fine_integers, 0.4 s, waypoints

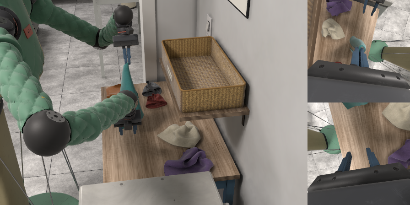R 519 -236 942, 0 38 -93, 100 1 0, 45. L 547 9 1146, 0 -42 -91, -100 -1 0, 3. Base. Camera 495 -1550 1871, 9 85 -52, 99 -12 -3
51904,-23573,94151,-20023,-20146,-3903,4494,54732,890,114564,19930,-19684,4391,256,0,0,0

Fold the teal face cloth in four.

51934,-23578,94176,-20024,-20146,-3899,4494,54695,1605,114631,20515,-20280,3468,0,24,-65,7
